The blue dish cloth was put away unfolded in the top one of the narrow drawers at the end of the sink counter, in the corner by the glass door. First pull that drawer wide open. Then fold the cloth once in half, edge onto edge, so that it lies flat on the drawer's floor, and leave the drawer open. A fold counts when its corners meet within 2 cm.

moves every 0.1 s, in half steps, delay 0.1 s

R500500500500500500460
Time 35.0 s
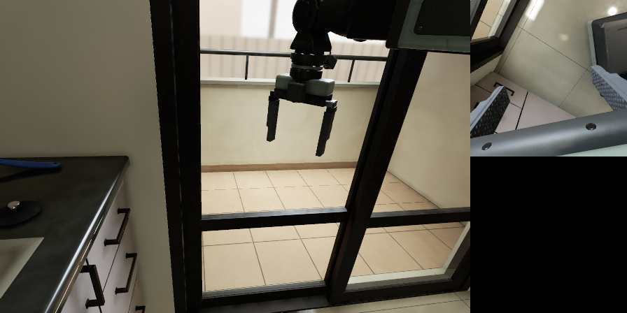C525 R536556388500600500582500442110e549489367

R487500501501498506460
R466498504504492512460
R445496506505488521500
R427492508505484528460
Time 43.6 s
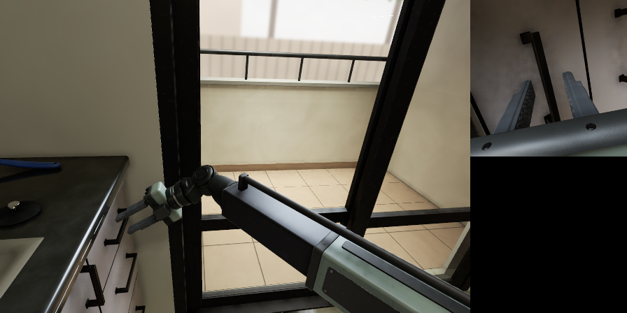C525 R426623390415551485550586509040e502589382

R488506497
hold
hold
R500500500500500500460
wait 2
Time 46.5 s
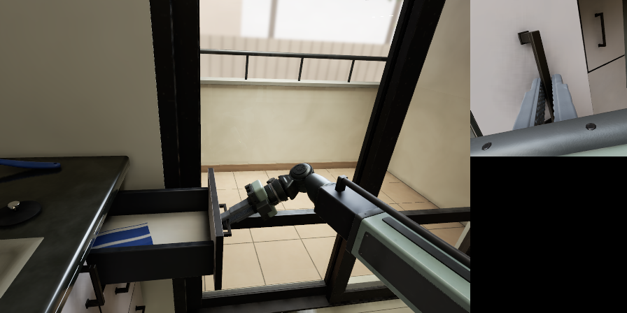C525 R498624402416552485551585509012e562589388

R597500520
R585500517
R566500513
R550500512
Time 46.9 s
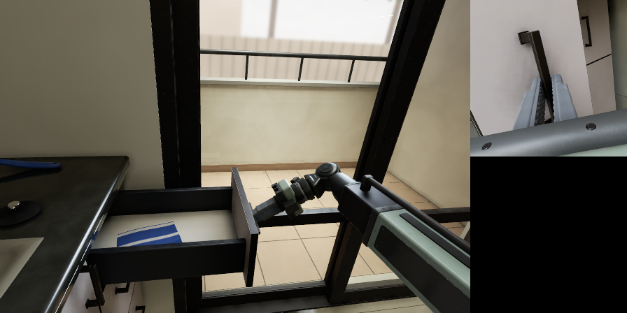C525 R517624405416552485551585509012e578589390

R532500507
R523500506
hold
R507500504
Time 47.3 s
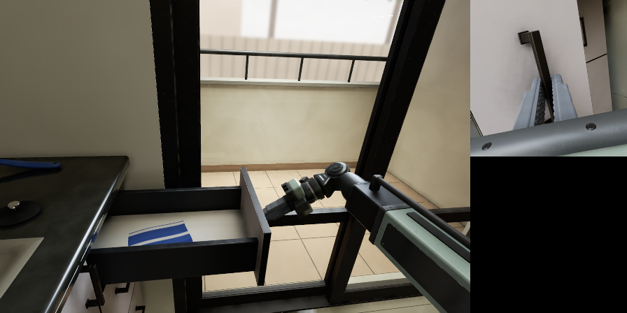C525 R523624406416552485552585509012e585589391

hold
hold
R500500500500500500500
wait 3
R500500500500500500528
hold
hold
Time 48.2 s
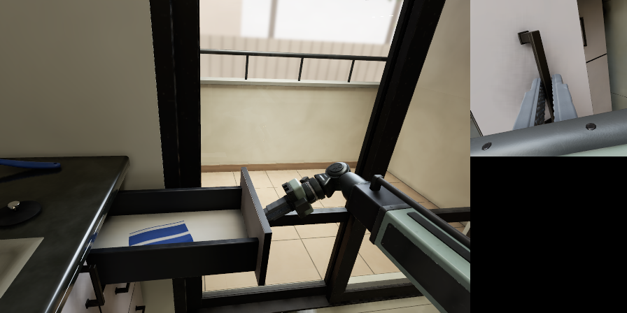C525 R523624406416552485552585509012e585589391

hold
hold
hold
R506496502501500503500
R521484505499500509500
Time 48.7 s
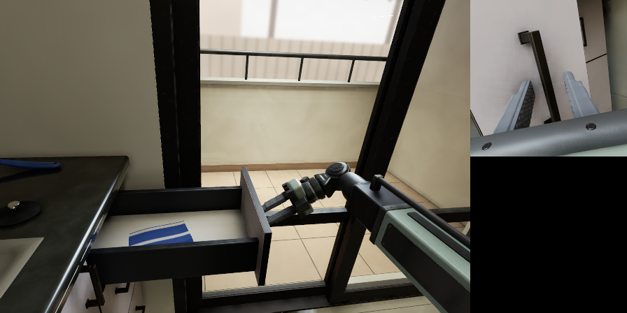C525 R523624406416552485551585509040e585589391

R535466509497500515500
R536446508495500525500
R528436505494500530500
R518442502496500527500
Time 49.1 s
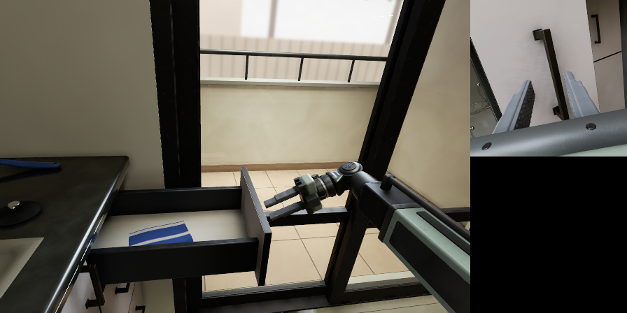C525 R530616408410540484540592507040e593589393

R511456502497500519500
R506474502498500511500
hold
hold
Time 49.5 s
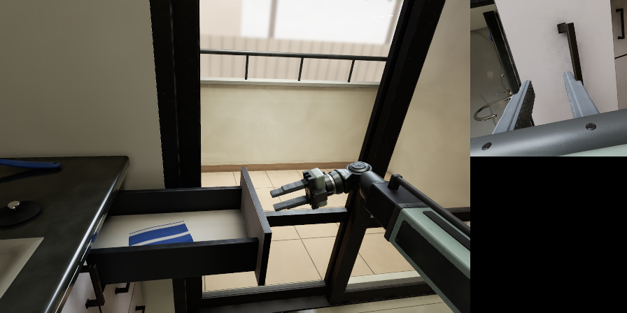C525 R532609408406529484529596505040e598589394

hold
R498496499
R498486499e500488500
R500472500e500472500
R500456500e502460501
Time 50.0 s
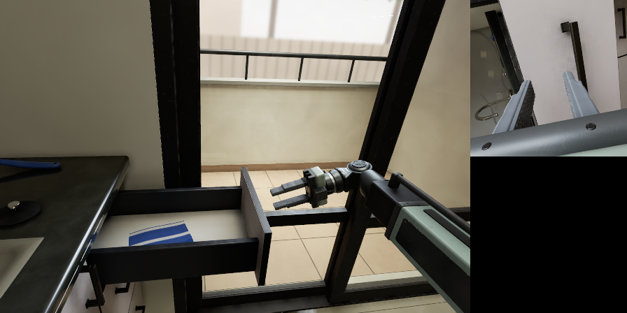C525 R531607408406529484529596505040e598588394

R500444500e503454499
R500438500e503452499
R500444500e503454499
R500448500e500454500
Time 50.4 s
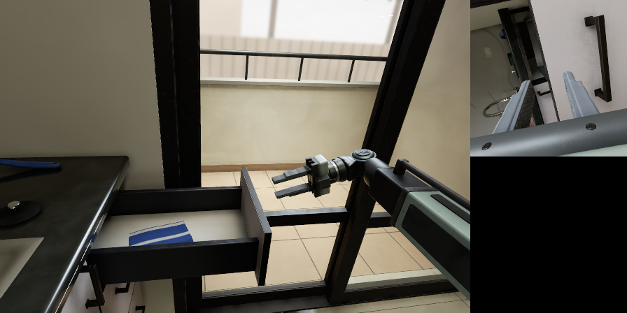C525 R532596408405528484527596505040e598579394

R500448500e500454500
R500452500e500454500
R500464500e498458499
hold
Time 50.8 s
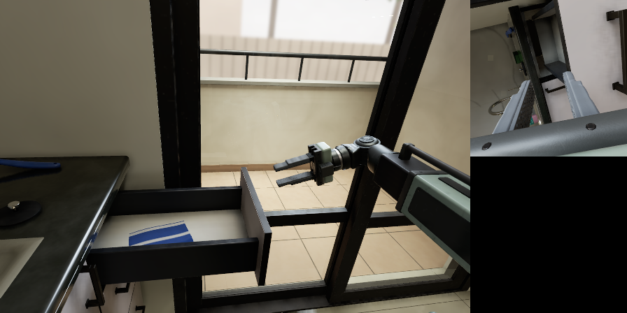C525 R532587408406528484528596505040e598569394

hold
hold
hold
hold
R476498493502500501500
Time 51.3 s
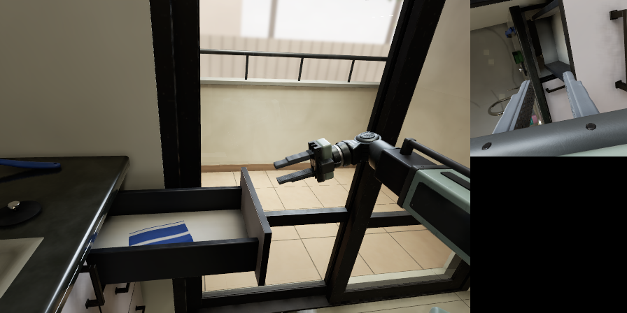C525 R531586408406529484529596505040e598566394

R447498488
R417500483504498501500
R404500481
R396500478504498501500
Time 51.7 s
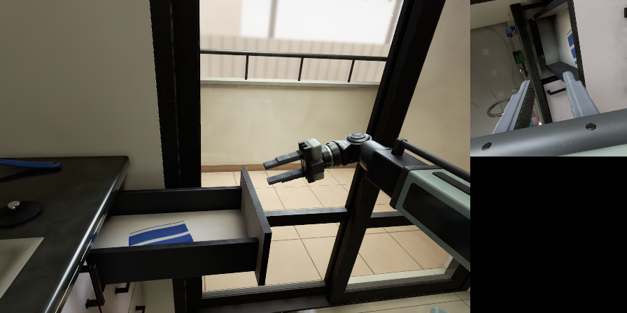C525 R522586406406529484529596507040e590566392

R396500478504500501500
R395502477506500499500
R396508478507498497506
R399522478508498491500
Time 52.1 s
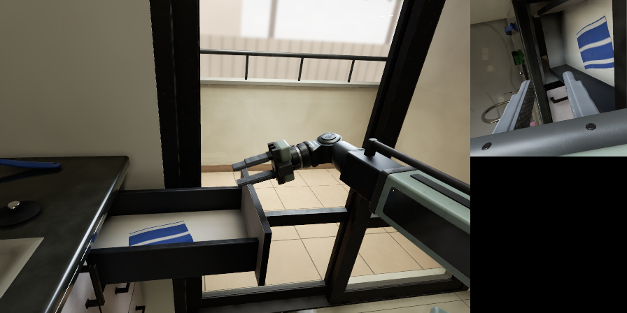C525 R500586401406530484529595510040e571566389

R399534478509498487500
R406550478510498478500
R414562480511496473500
R423568482512496467500
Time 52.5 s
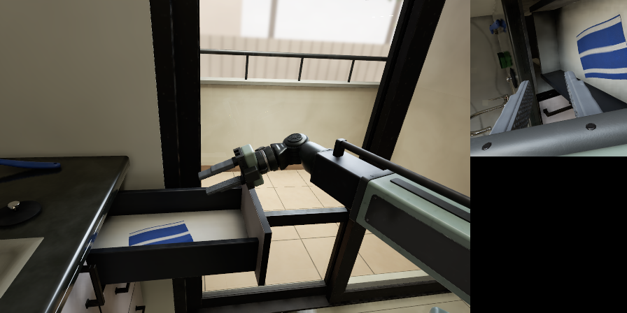C525 R480593397410540484537591516046e552566386

R430572482514496466500
R441572484514498466500
R447568486512498465500
R457564488510496463500
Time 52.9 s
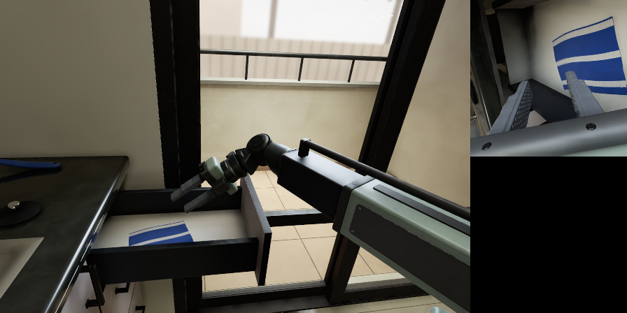C525 R465607393422561486557578525046e531566382

R465562491510496463500
R475558495510496463500
R483554496509496462500
R488548497509496462500
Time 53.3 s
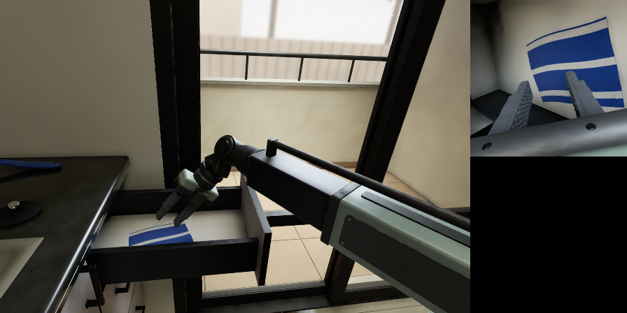C525 R457619391441580489574559532046e514566380

R491542499509496462500
R493536500509496462500
R494532498509498462500
R494526498508498464500
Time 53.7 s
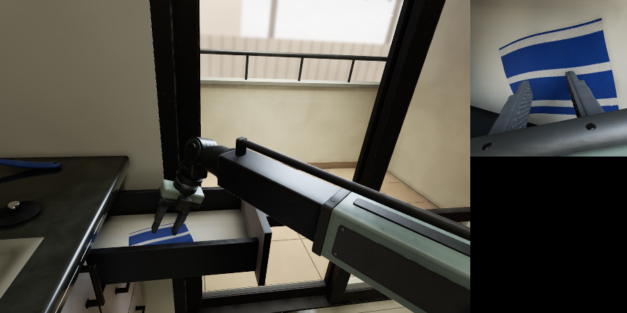C525 R455628391464593493586536537046e497566378

R494520498508496464500
R494514498507496468500
R494508498506498473500
R496504499505498479500
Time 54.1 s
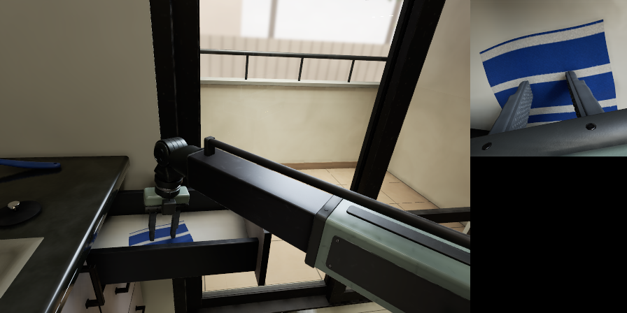C525 R453633391488599497591512540046e481566376

R497502501503498485500
hold
R500500500501500496500
hold
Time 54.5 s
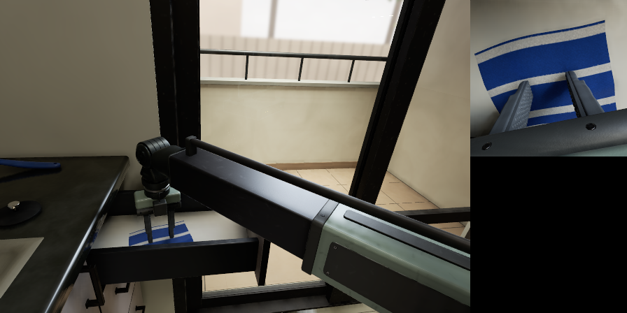C525 R453633391499600500591501542046e473566375

R500500500500500500500
hold
hold
R503500499
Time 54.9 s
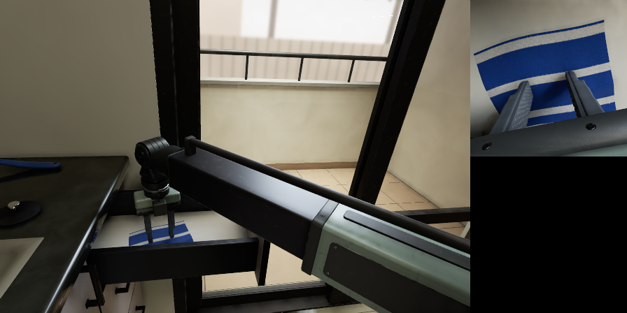C525 R453633391500600500591500541046e473566375

hold
R506500499
R503500499
hold
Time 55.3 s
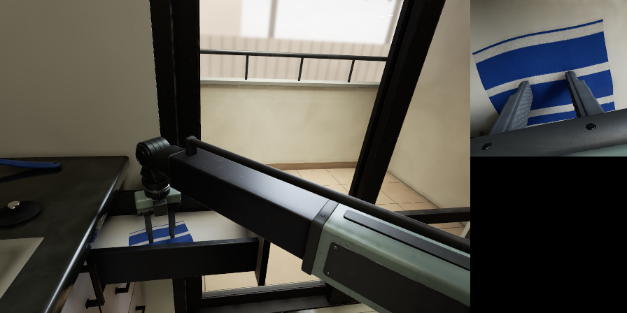C525 R454633390500600500591500541046e473566375

hold
hold
R500502500
R500504500
R500506500
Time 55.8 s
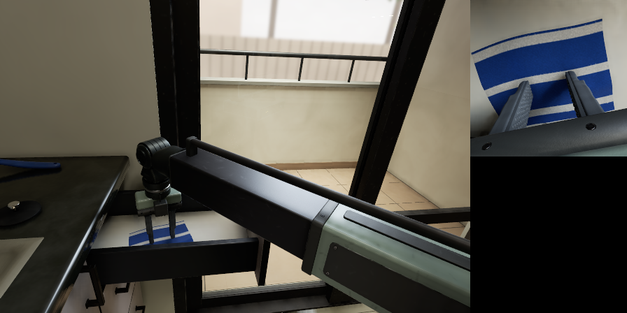C525 R454633390500600500591500541046e474566375

R500506500
R500508500
R500508500
R500510500
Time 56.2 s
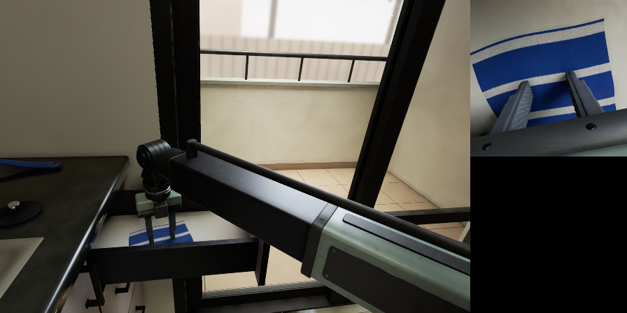C525 R454635390500600500591500541046e474568375

R500500500e500500500
hold
hold
hold
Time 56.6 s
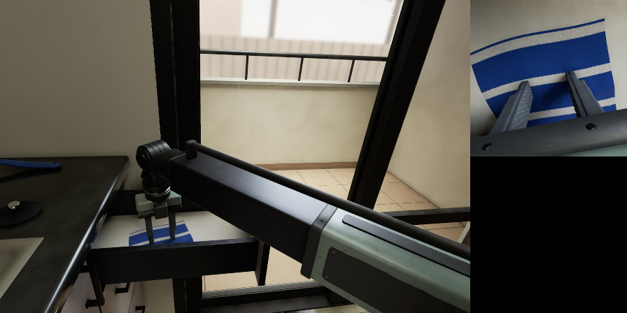C525 R454635390500600500591500541046e473568375

hold
R500500500500500500490
R500500500500500500490
R500500500499500502490
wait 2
R498500499500500500500
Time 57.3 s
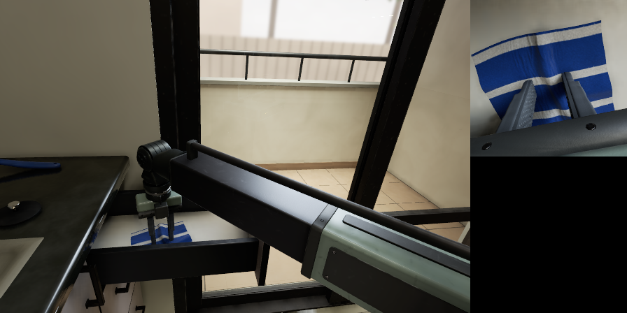C525 R454635390500600500591500541037e474568375

R498500499500500500492
hold
R500500500500500500492
hold
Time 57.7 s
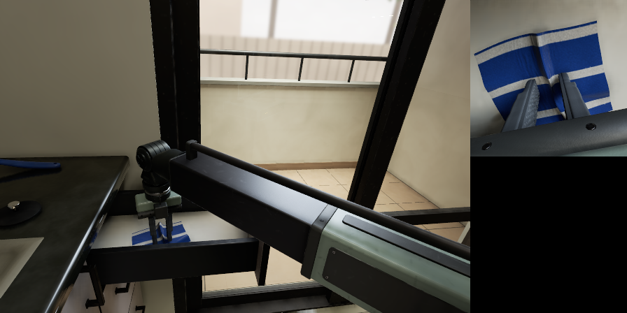C525 R454635390500600500591500541021e473568375

R499500502499500502492
hold
R500500500500500500495
R500500500
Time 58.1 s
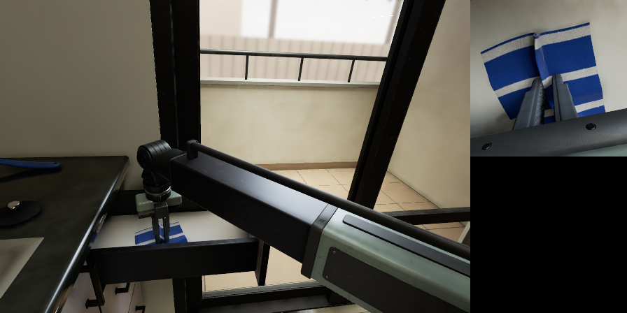C525 R454635390500600500591500541006e474568375

R500500500500500500495
hold
hold
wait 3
R500498500496500509500
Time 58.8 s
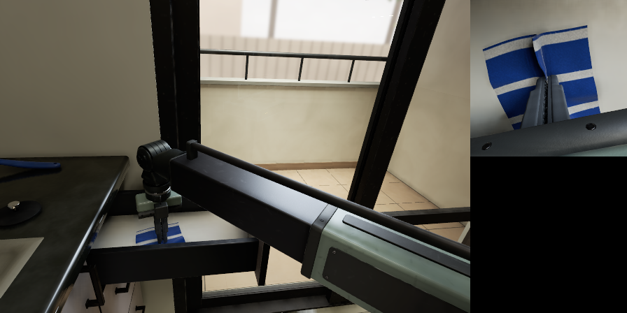C525 R454635390500600500591500541002e474568375

R500496500491500520500
R500494500486500527500
R498488499486500532500
R499484502486502532500
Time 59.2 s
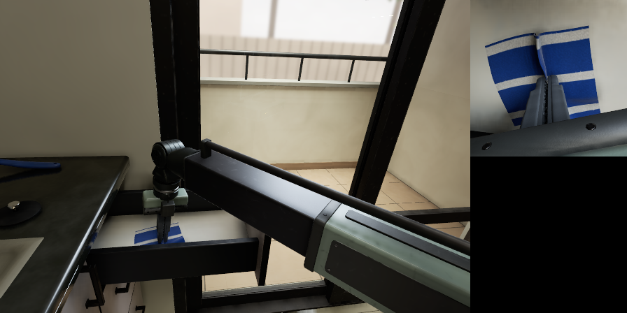C525 R454634390486599493590516541002e481568378

R502478501486502532500
R500474500486504532500
R500470500486506532500
R498464499486506532500
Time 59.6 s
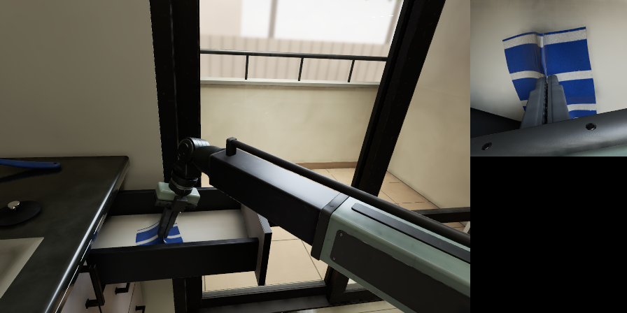C525 R454630390464592485584539536002e494568383

R497462501489506531500
R496458499489508531500
R491456499489512531500
R483460496490518525500
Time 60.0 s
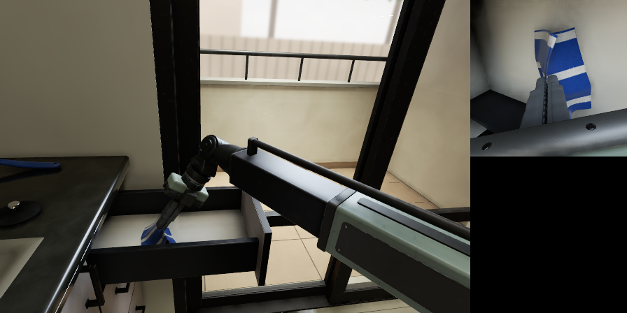C525 R453622390444580480575559528002e506568385

R475468495494524520500
R475476495495522514500
R479482495498518511500
R488490499
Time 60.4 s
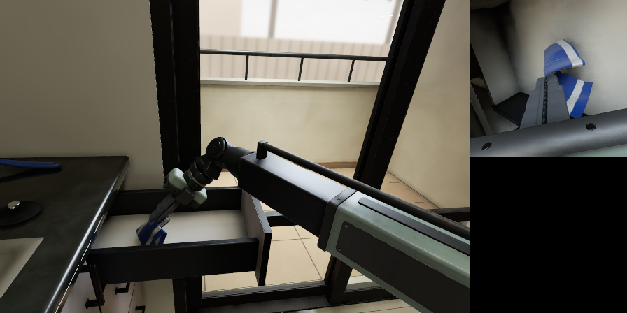C525 R448616389432572486570570515002e511568381

R496496499
hold
hold
R500500500500502500500
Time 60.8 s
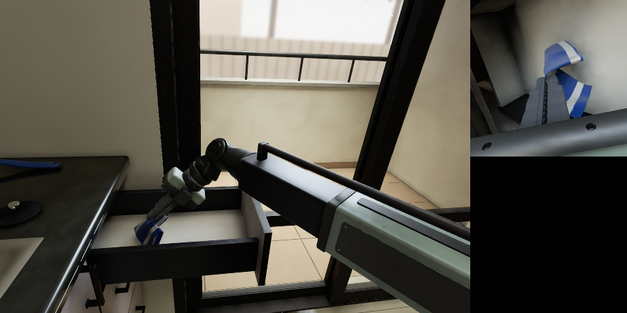C525 R447615389430571487569571513002e511568379

hold
hold
hold
hold
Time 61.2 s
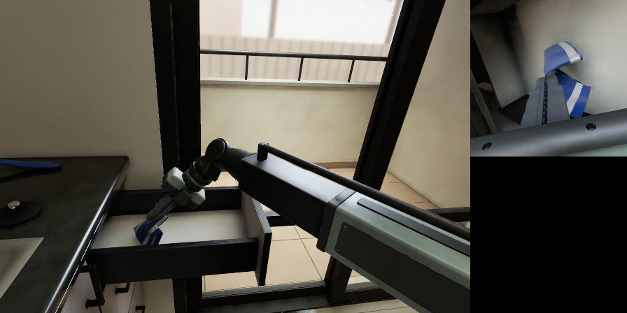C525 R447616389430571488570571512002e511568379

hold
R516504501499500497500
R535508505501500496500
R555512511501500491500
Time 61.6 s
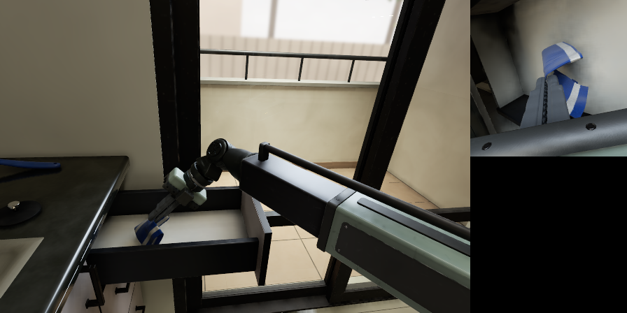C525 R449616390431572488570570512002e512568379

R566516513502500489500
R571520512502500487500
R570524511501500484500
R570530514503500478500
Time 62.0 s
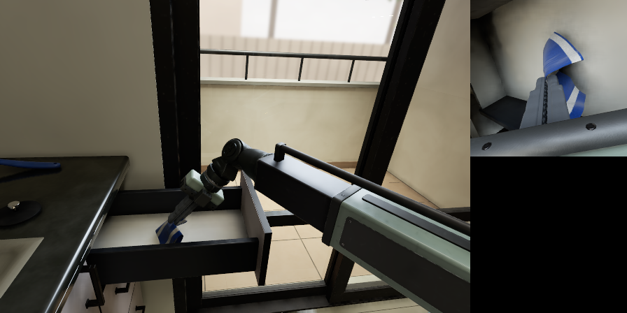C525 R463619392437577489575564513002e520568380

R569534513505500475500
R564536512506500473500
R560536512505500472500
R552534509504500469500
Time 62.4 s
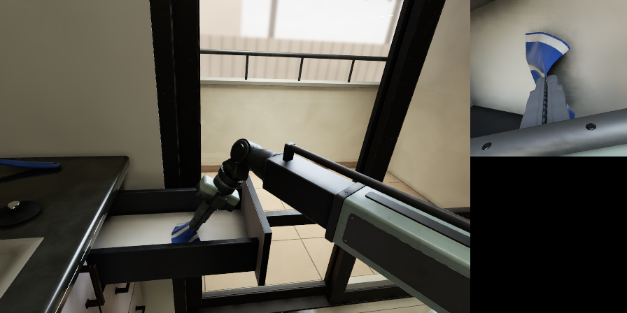C525 R477626394451587492585550515002e525568380

R545530509506500470500
R537524506505500475500
R530518506503500481500
R522512503501500484500
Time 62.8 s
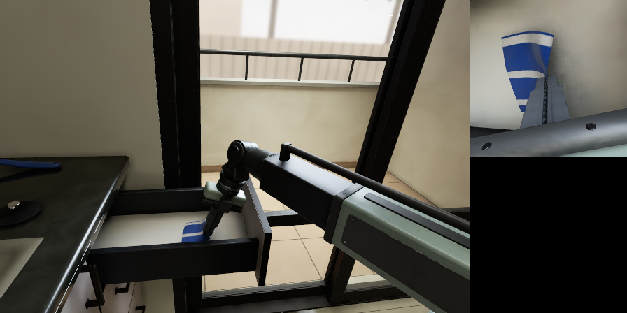C525 R486631396468595495593533516002e523568380

R516506501501500488500
R509504501502500494500
hold
hold
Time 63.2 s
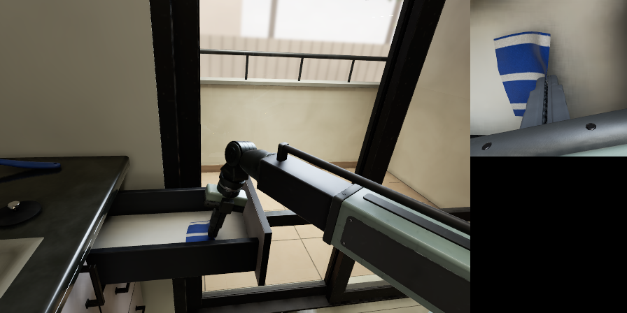C525 R489633396474596496595526516002e522568380

hold
R500498500
R500494500
R500488500e499488502
R500486500e499486502
hold
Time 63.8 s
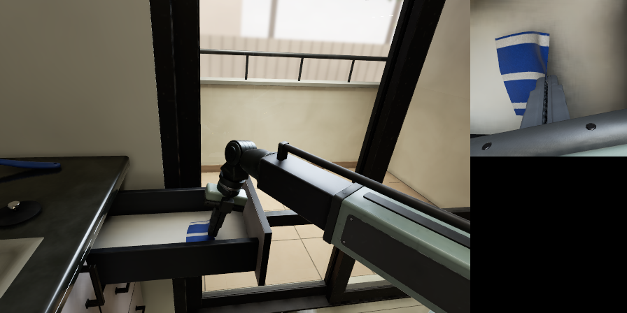C525 R488632396474596496595526517002e522567380

hold
hold
R503506502503498488500
R506512502504494476500
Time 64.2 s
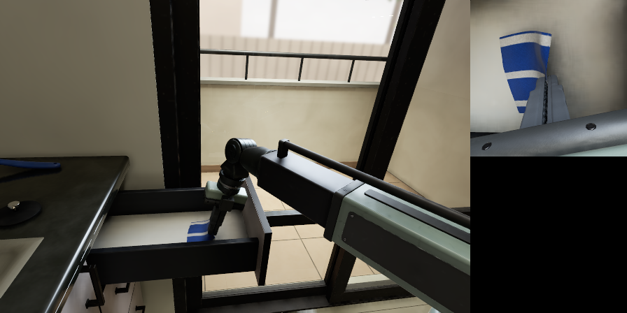C525 R489631396475597496595526517002e522566380

R504512501506494470500
R506508502506494466500
R506504502509492465500
R508500503509492465500
